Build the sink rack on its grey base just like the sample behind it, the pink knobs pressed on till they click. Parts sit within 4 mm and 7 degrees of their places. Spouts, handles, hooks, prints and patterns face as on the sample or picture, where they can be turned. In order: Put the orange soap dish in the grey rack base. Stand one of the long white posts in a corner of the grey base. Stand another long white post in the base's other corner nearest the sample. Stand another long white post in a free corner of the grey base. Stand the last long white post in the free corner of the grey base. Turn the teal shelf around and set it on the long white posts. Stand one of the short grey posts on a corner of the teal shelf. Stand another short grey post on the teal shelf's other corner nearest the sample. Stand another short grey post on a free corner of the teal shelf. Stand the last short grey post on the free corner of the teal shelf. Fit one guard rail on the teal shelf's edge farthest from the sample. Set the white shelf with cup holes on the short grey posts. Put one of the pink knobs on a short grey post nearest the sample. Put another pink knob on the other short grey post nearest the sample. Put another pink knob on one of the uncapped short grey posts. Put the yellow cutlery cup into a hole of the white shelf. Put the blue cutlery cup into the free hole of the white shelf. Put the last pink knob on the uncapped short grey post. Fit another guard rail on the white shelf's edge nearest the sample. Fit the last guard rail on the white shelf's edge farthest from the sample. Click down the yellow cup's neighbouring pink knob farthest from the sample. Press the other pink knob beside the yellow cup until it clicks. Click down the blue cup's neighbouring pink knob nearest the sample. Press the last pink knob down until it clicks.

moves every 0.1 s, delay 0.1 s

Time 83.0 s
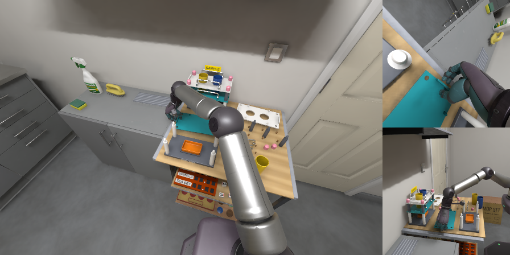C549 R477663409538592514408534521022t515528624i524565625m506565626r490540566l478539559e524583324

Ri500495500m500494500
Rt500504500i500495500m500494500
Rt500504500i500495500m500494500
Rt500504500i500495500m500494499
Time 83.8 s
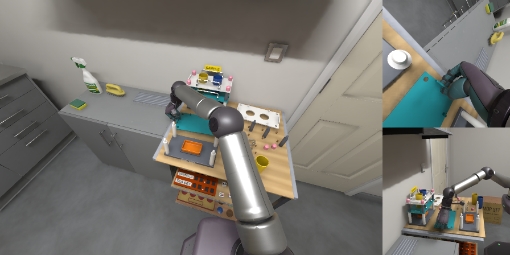C549 R477663409537592514408534521003t515536625i524555626m506554626r490540566l478539559e524583324

Rt503528487i497487494m499487492r500500497l501500497
Rr500500497
Rm499486493r500500497l500500498
Rr500500497l500500498
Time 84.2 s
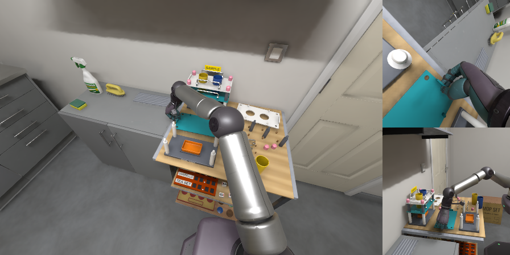C549 R477663409537592514408534521001t515538624i523555625m506554625r490540562l479540556e524583324

Rr500500497l500501498
hold
Rm496486492r500501497l500501498
hold
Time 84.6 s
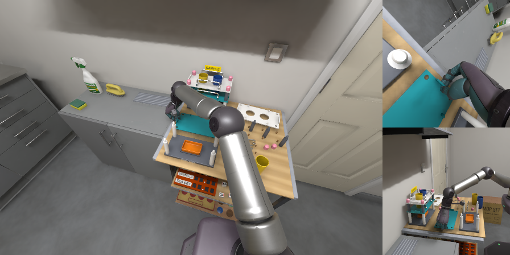C549 R477663409537592515408534521001t516538624i523554625m509554625r490540559l479540554e524583324

hold
R501498498r499501499l500501498
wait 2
Ri498488495r500502499
hold
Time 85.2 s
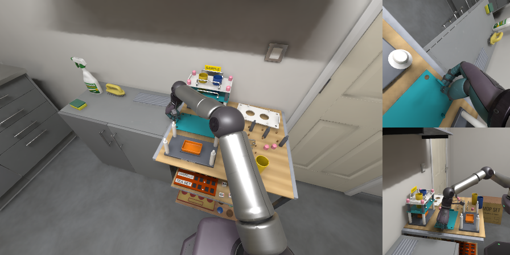C549 R477663409537592514408534521001t516538624i523555625m508554625r490543556l478542551e524582323

hold
Rt501527487l501498502
hold
Rl501498502
Rt502527488l501498502
Rm497488493
Rl501499502
hold
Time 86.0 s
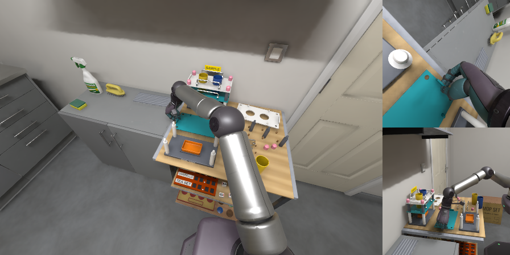C549 R477663409537592514408534521001t515538624i523555625m506553625r490543556l479538553e524582323

hold
hold
R501492499
R501485499
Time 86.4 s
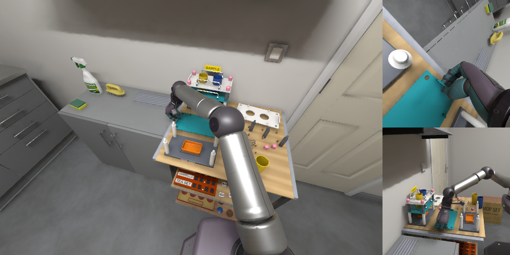C549 R477663409537592514408534521001t515538624i523555625m503553625r490543556l479538554e524582323

R501479499
R501479498
R501483498
R501487498500500499500
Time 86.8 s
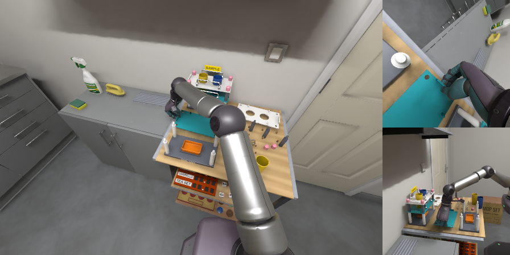C549 R477658409537592514408534521001t515538624i523555625m503553624r490543556l479538554e524581323

hold
hold
hold
hold
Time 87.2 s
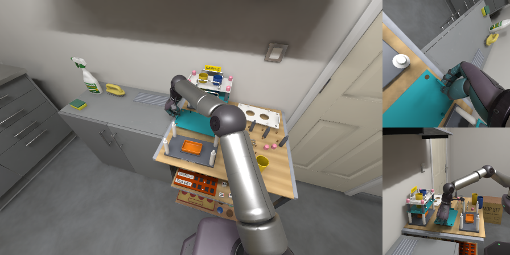C549 R477655409537592515408534521001t515537624i523555625m503553624r490543556l479538554e524580322

R501491499
R501482499
R500467499
R501453497
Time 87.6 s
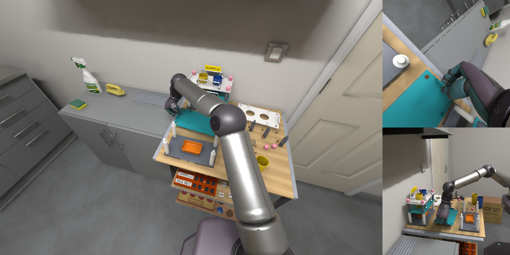C549 R477653409537592515408534521001t515537624i523555625m503553624r490543556l479538554e524579322

R505440493
R511434487
R522441474500500499500
R533454461
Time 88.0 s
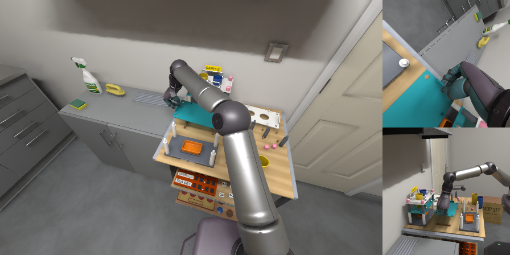C549 R479635407537592515408534521001t515537624i523555625m503553624r490544556l479538554e525574319

R539471453499504499500
R540485453499510499500
R532494462499517499500
R524498472499522499500
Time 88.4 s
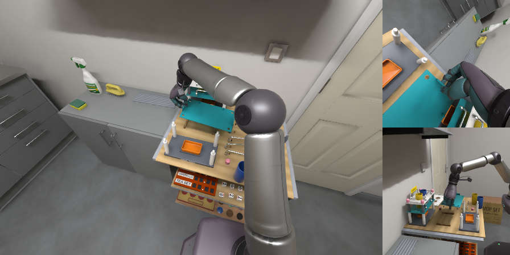C549 R490626394538591513410534526001t515537624i523555625m503553624r490544556l479538554e534557307

R516499481499525499500
R513499486499526499500
R511499488499527499500
R511498489499527499500
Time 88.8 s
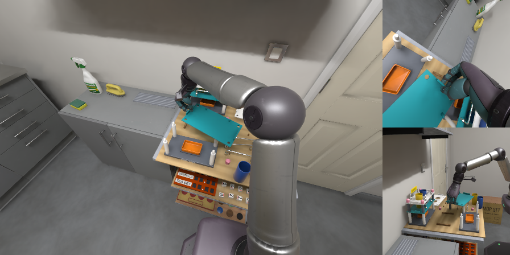C549 R495626388540591501420535548001t516537624i523555625m503553624r490544556l479538554e535550299

R511499489499527499500
R511498490499527499500
R511499489499527499500
R511498490499527499500
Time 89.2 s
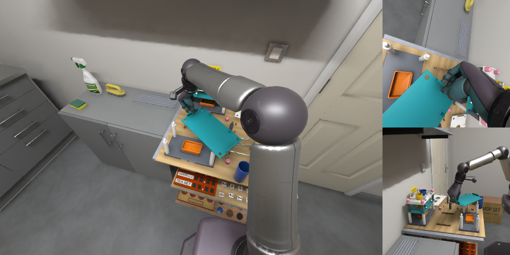C549 R499626385539591489437536569001t515537624i523555625m503553624r490544556l479538554e532548295

R511499489499526500500
R511499489499526500500
R511499489499526500500
R512499489499527500500
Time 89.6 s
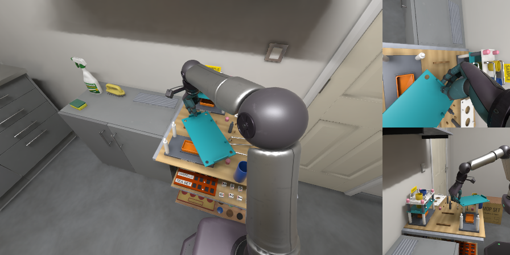C549 R502626381534591477459536584001t516537624i523555625m503553624r490544556l479538554e530546292

R511499489499527500500
R511499489499527500500
R511499489499527500500
R512499489499527500500
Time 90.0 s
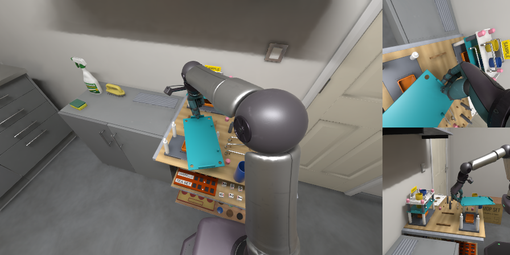C549 R505626378526591468485536592001t515537624i523555625m503553624r490544556l479538554e528545289

R512498488498527500500
R512498488499527500500
R513499488499527500500
R512499488499526501500
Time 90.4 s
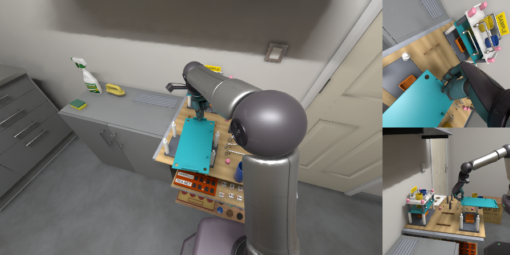C549 R508626374515591461512537592001t515537624i523555625m503553624r490544556l479538554e526544287

R513499488499526501500
R512499488499527501500
R512499488499527501500
R512499488499527501500
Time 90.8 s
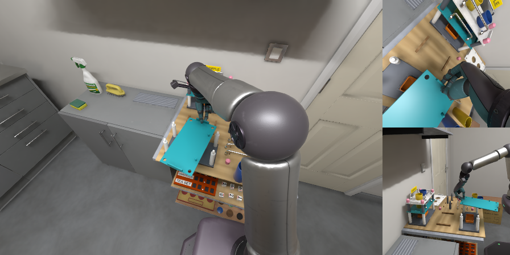C549 R511626371503591459538537585001t515537624i523555625m503553624r490544556l479538554e525543286

R512499487499527501500
R513499487499527501500
R512499487499527501500
R512499487499527501500
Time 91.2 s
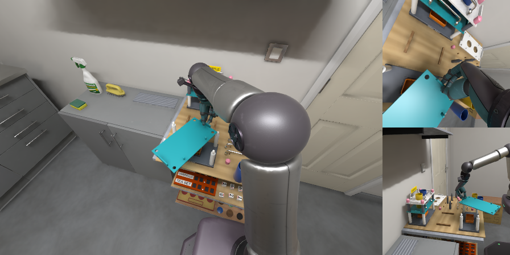C549 R514627367490591460560538570001t516537624i523555625m503553624r490544556l479538554e525543284

R512499487499526501500
R512499486500526501500
R512499487500527501500
R512499486500527501500
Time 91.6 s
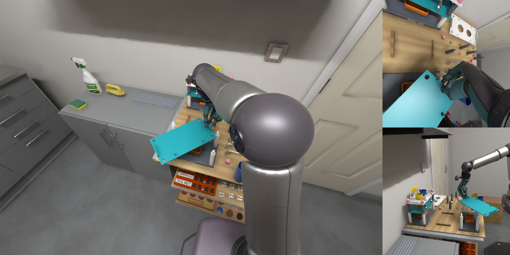C549 R517627364478591464577539550001t516537624i523555625m503553624r490544556l479538554e525542283

R512499487500527502500
R512499486500527502500
R512499486500527502500
R512500486500527501500
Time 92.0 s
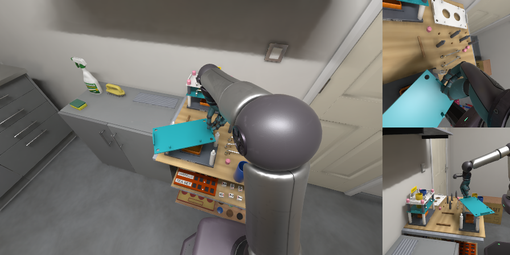C549 R520627360467591473588539526001t516537624i523555625m503553624r490544556l479538554e525541281

R512500485500526501500
R513500484500526501500
R515502481501525501500
R518503478501523501500
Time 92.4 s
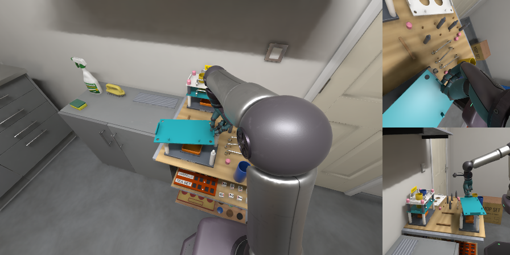C549 R524627356461590483592540500001t516537624i523555625m503553624r490544556l479538554e526540279

R517506479500517501500
R515507482
R510508488500504501500
R506506493
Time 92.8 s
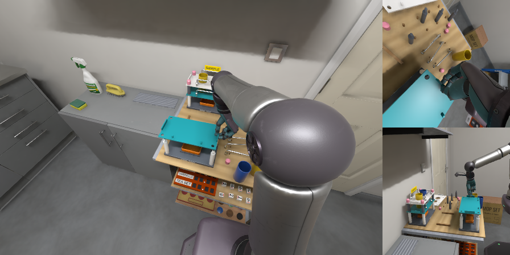C548 R528629351458590491590540483001t516537624i523555625m503553624r490544556l479538554e528538275

R503504496
hold
hold
hold
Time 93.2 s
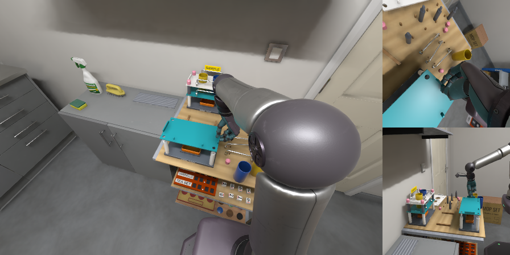C548 R529631350458590491590540483001t516537624i523555625m503553624r490544556l479538554e529538275

R500499499
hold
R500499499501500501500
hold
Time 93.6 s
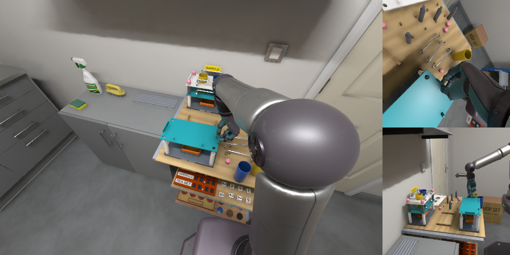C548 R529631350458590491590540483001t516537624i523555625m503553624r490544556l479538554e529538275

hold
R501499498500500500500
R501500498500501499500
hold
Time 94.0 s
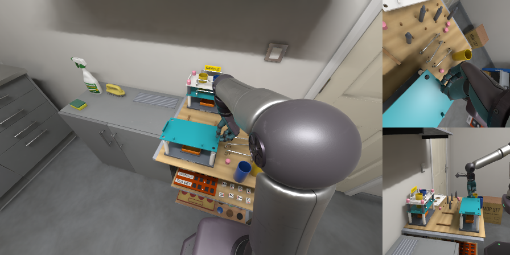C548 R529631350458590492590540483001t516537624i523555625m503553624r490544556l479538554e529538274

R501500498
R501500498500500500500
R501500498500500500500
R501501499
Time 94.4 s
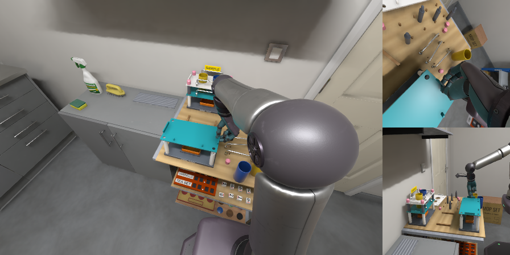C548 R529631350459591492590539482001t516537624i523555625m503553624r490544556l479538554e528538275

R500503499500500499500
R500504499
R500504499500500499500
R500503499
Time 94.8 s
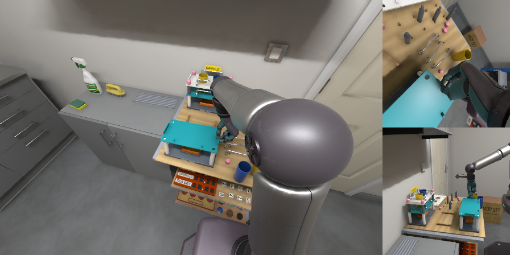C548 R529633350461592491591537482001t516537624i523555625m503553624r490544556l479538554e528539275

R500501499500500500500
hold
hold
R501499499
hold
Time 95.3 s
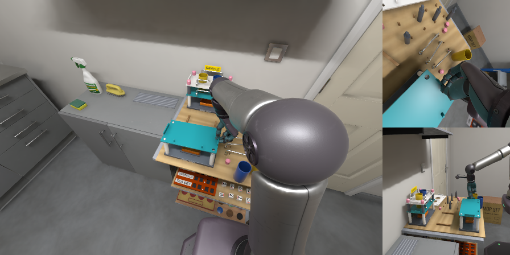C548 R529633350461592491591537482001t516537624i523555625m503553624r490544556l479538554e527539276

R501500499
hold
R501500499
hold
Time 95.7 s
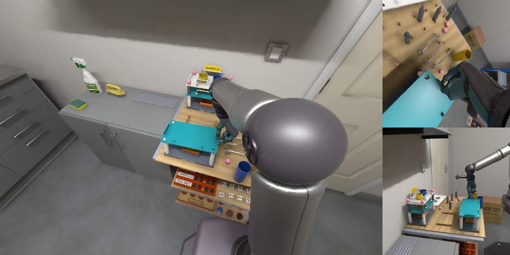C548 R529634350462592491591537482001t516537624i523555625m503553624r490544556l479538554e527539276

hold
hold
R501499499
R501500500
R502500500499499501500
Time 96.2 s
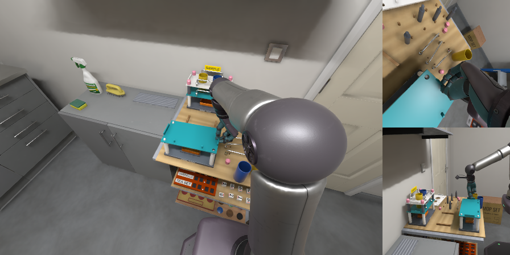C548 R529634350462592491591537482001t516537624i523555625m503553624r490544556l479538554e527539276

hold
R501501499
R501503499
R501505499501500502500
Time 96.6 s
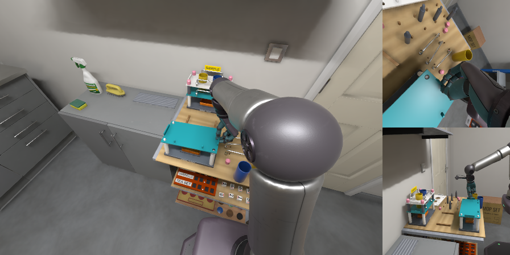C548 R529634350461592490591536483001t516537624i523555625m503553624r490544556l479538554e527539277

R501506499
R501508498501500503500
R501510498501500503500
R501510498
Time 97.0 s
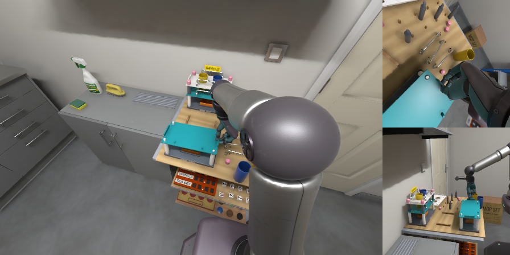C548 R529637350460591490591538483001t516537624i523555625m503553624r490544556l479538554e527540278

R502509498501500502500
R501506498
hold
hold
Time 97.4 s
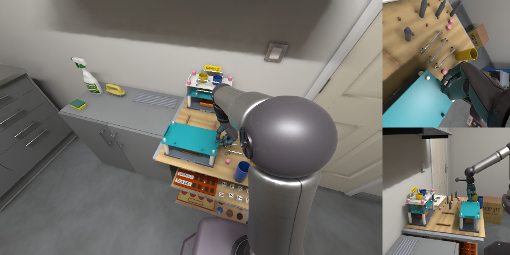C548 R529640350459591491590539483001t515538624i523555625m503553624r490544556l479538554e527540278

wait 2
Rt501514495i499494498m501494497
Rt500501500i500499500m500499500
R501498499t500498500i500502500m500502500
Rt500496500i500504500m499505500
R501498499t500491499i500511500m499512500r500499502l500500501
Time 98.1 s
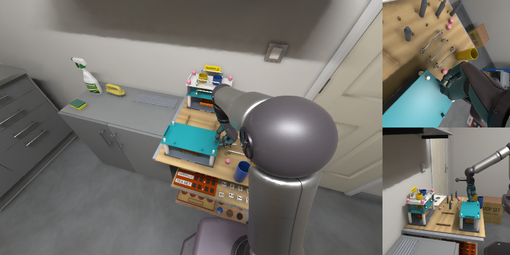C548 R529640350458590491590540483005t516535625i523557625m503554625r490544556l479538554e527540278

R501496499t500478499i500522500m500522501r500496504l500500503
R501490498t500470500i500529500m502531501r500499504
R502483500t500477500i500523500m503524500r500498504l500501503
R506481508500495498500i501512500r500499506l500501502
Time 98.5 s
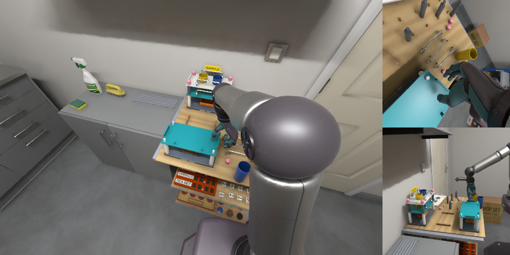C548 R529638350458590491590540483059t515509625i523584626m504583626r490541560l479538557e527540278

R511483518501489496500t500497500
R514489524501483494500m501502500r500501503l500500501
R514494525502479493500m501501500r500501502
R513498523503477493500r500500501
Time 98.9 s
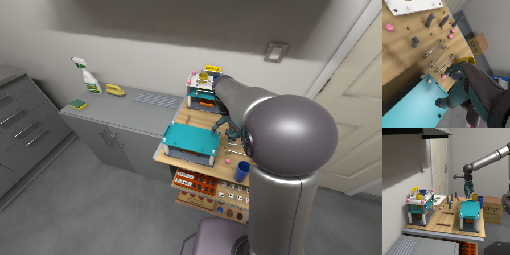C548 R533633355463592487593536494073t515503624i524591626m506591625r490540565l478539559e527540279

R512500522504476493500
R512501521504475493500
R512502521505475493500
R512502521505475493500
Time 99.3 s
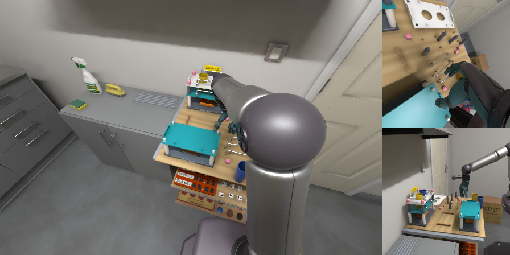C548 R537634362474595482594529520073t515503625i524591626m506591625r490540566l478539559e527541281

R512503521506475494500
R513503521506475494500
R513503521506475494500
R512503520507475495500
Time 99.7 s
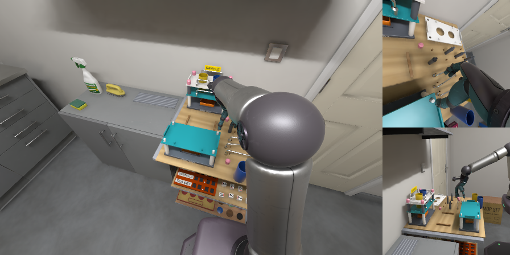C548 R541635370486597482586521546073t515503625i524591626m506591625r490540566l478539559e527542282

R512503520507475496500
R512503519508476496500
R513503519508476496500
R513505519508476497500
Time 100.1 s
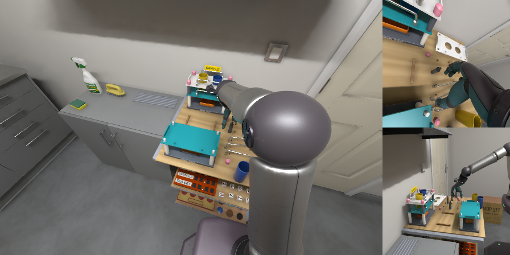C548 R545636376495599487572513569073t515503625i524591626m506591625r490540566l478539559e529541283

R513505519508475497500
R513506519509475498500
R513508518509475499500
R513511518509476500500
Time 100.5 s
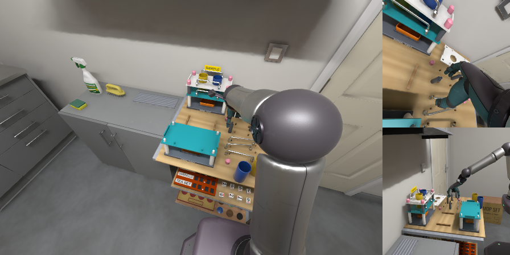C548 R549638383500600494551505586073t515503625i524591626m506591625r490540566l478539559e533541284

R513514517508479500500
R511515514506484500500
R508515510504490500500
R505513505
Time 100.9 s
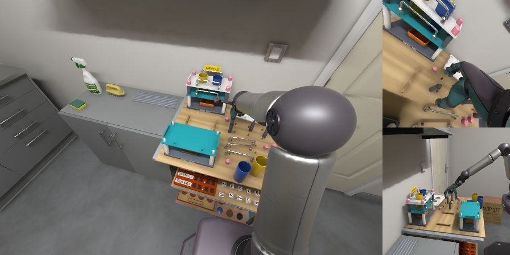C548 R552643389501600502531498595073t515503625i524591626m506591625r490540566l478539559e539542287

R502510502501498500500
hold
hold
hold
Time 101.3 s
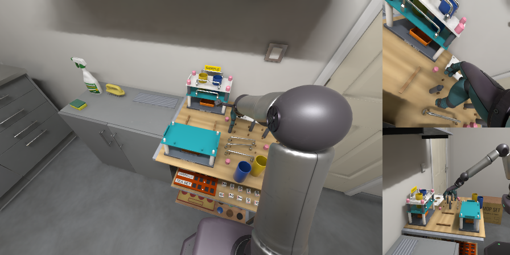C549 R553646390501600503528497596073t515503625i524591626m506591625r490540566l478539559e541543289

hold
R501507498t500511500i500490500m500488500
R501515498
R501523498t500511500i500490500m500488500
R501525498501500500500t500510500i500489500m500488500
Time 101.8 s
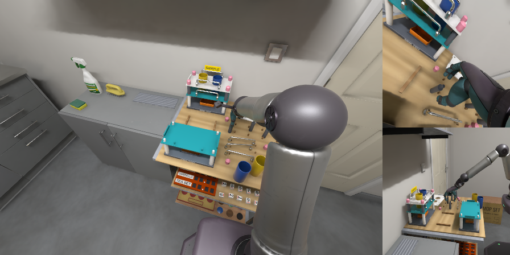C548 R553649390501600503528497596053t515512625i524582626m506580625r490540566l478539559e541544290

R501522498t500509500i500487500m500488500
R501518498t499509500i500486500m500488500
Rt499510500i500486500m500488500
Rt500511500i500493500m500493500
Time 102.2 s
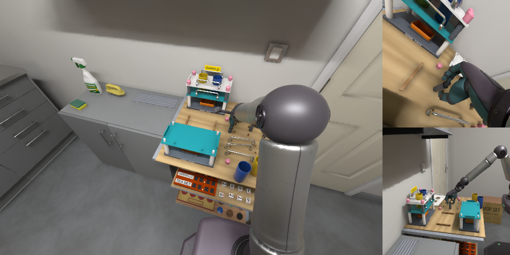C549 R553656390501600504528496596027t515523625i524566626m506565625r490540566l478539559e539546294

Rt500512500i500493499m500495500
R501499499t501504499i499495499m500497499
R501494499t502517493i498487496m499489495r500500498l501501498
R499487499t504531485i496482492m499483491r500500497
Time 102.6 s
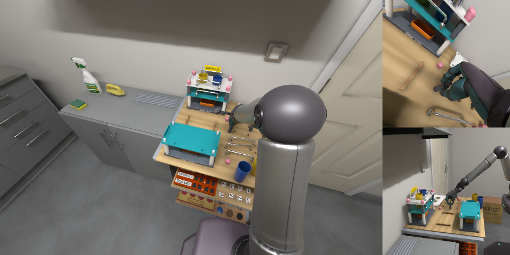C548 R553656390501600504528496596014t515531625i524559626m506560626r490540566l478539559e538547295

R490476498i497484493m499485492r500500497l501501497
R479469496t503524490i497488495m499489494r500500497
R462464494t503524490i497487495m499488494r500500497l500500498
R450464492r500500497l500500498
